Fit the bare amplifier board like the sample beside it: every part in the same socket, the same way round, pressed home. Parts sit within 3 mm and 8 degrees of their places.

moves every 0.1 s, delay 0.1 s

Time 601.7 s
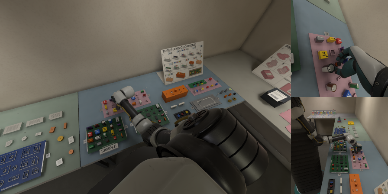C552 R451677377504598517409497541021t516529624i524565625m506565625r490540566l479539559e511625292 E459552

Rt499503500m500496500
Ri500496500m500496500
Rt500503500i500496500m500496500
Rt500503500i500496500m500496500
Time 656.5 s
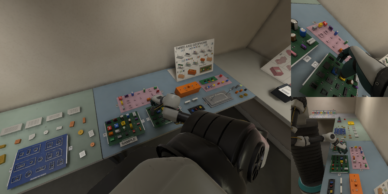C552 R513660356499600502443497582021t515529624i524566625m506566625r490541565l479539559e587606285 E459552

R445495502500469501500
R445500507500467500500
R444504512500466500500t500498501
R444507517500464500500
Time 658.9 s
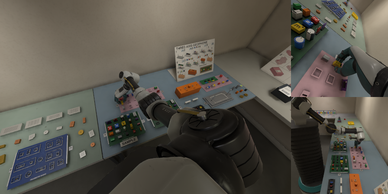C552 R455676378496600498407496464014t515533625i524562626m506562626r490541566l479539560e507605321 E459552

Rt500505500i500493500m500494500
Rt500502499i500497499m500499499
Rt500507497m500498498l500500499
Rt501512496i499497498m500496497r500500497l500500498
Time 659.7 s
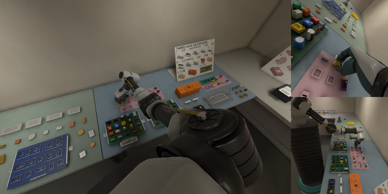C552 R455676378496600498407496464009t515535624i524559626m506559626r490541563l479539557e507605320 E459552

R502488499500501500500r500500497l500500498
R508486498500507500500t501512496r500500497l500500498
R513484495500513500500
R517484493500516500500r499501497l500501498
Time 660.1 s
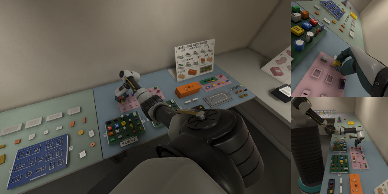C552 R458672378496600499404496471009t515535624i524559625m506559625r491540559l479540554e515612316 E459552

R524486493500523500500
R530490491500529500500
R535492490500533500500r500501499l500501499
R540492489500538500500
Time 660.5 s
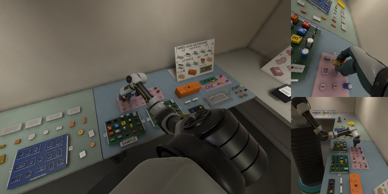C552 R469667375496600500400496507008t515535624i524559625m506559625r490541557l479540552e535622304 E459552

R543493488500542500500
R543493488500543500500
R543494488501543500500
R544495489501543500500
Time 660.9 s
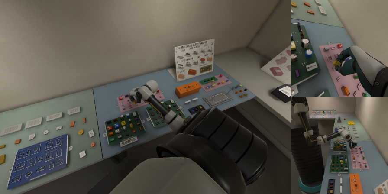C552 R487664370497600502423496564008t515535624i524559625m506559625r490542556l478541551e556625288 E459552

R544497489500543500500
R544497489500543499500
R544498489500544499500
R544499490500544499500
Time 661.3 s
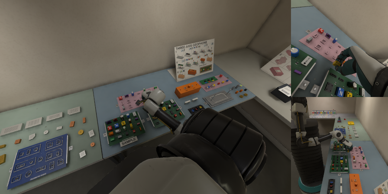C552 R506663366498600504476496597008t515535624i524559625m506559625r490542556l478541551e564624277 E459552

R545500490500544499500
R544501490499544499500
R545501490499544499500
R545503490499544498500
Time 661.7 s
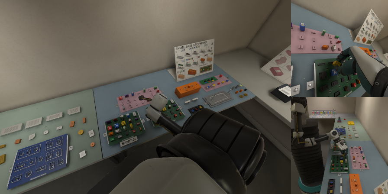C552 R526663361500600504541496591008t515535624i524559625m506559625r490542556l478541551e568623275 E459552

R544505490499543498500
R541507490499541498500
R534510492499534499500
R523514495499523499500
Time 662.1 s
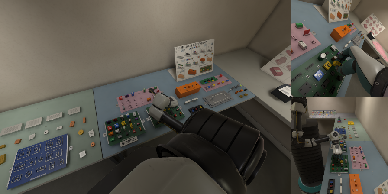C552 R544665357503600503585496552008t515535624i524559625m506559625r490542556l478541551e571620279 E459552

R512514497499513499500
R504507498
R500501499500501499500t502512497i498494498r500501499
hold
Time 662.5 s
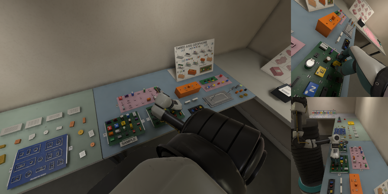C552 R549670355503600502593496537008t515535624i524559625m506559625r490542556l478541551e571621279 E459552

hold
R499501499500499500500
R499503499500498500500
R499504499
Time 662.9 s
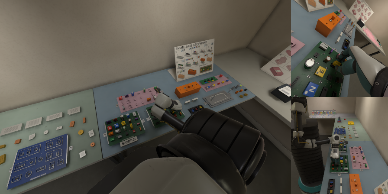C552 R549671355504600502593496538009t515535625i523559625m506558625r490543556l478541551e571621279 E459552

R499505499
hold
hold
hold
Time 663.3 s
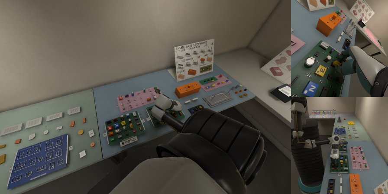C552 R549672356504600502592495538008t515535625i523559625m506558625r490543556l478541551e570621279 E459552

R500505500t502516494i499492497m499494497
R499508500t503526488i498487495m499489495r500500501l500500501
R499510499t505535482i497483493m499485493
R500512498t505535482
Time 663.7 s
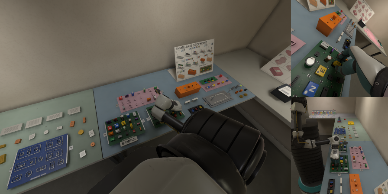C551 R549672356504600503592495538007t515535624i523558625m506557624r490543556l478541551e570621279 E459552

R501514498i498483493m499484493r500500499l500500499
R501513498m499484492
R501511498
hold
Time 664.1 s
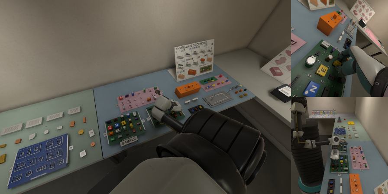C551 R550674356504600503592495539006t515536624i524558625m504557624r490543556l478541551e570622279 E459552

hold
R500505498
R500501499t503526488i497487495m501487494
R500500499t501509497i499495498m501496498
Rt500499500i500501500m500501500
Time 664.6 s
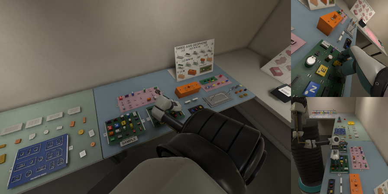C552 R549674356504600502592496539007t514536624i523558625m504557624r490543556l478541551e570622278 E459552

Rt500498500i501503500m499503500
Rt500498500i500503500m499503500
Ri500502500
R498497500m500499500
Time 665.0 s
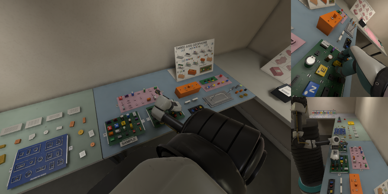C552 R549674355504600502592496538013t515533624i524561625m503561624r490543556l478541551e570622278 E459552

R497485502500499500500m500499500
R494472506501495500500t500493500i500506500m500505500r500499502l500500501
R483467517501485501500m502507500r500499504l501499504
R472470528502476501500i500505500l501499503
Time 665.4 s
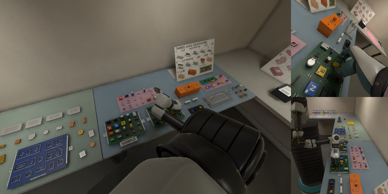C552 R548667357503600503590496544020t515529624i524565625m503563624r490542557l478541552e572620281 E459552

R465479535503470502500m502504501r500499506l501498505
R462489539503467502500l500500503
R461496540502466503500r500500503l500500503
R461499540502466504500m501500500r500500502l500500502
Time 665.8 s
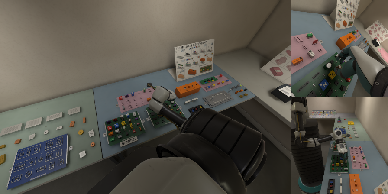C552 R533659373498600506561496579027t515526624i524568625m506568625r490541563l478540557e567620288 E459552

R462502540502467504500r500500502
R462504540502466504500
R462506539501466505500r500500501l501500501
R462508539500467505500
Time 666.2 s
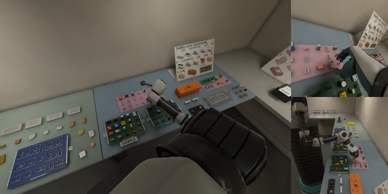C552 R516661391490599505515497599028t515525624i524568625m506568625r490541565l478539558e560620298 E459552

R464509538500469504500
R468511533500472504500
R476512524501479503500
R485511514501487502500
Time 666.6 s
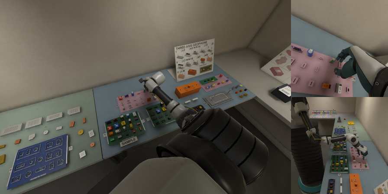C552 R502666406484599498471497596028t515525624i524568625m506568625r490541566l479539559e547617310 E459552

R493506505
R498500500500499501500
hold
hold
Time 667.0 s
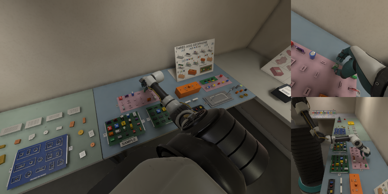C552 R499668408483598497464497593028t515525624i524568625m506568625r490541566l479539559e544616312 E459552

hold
hold
R500499498
hold
hold
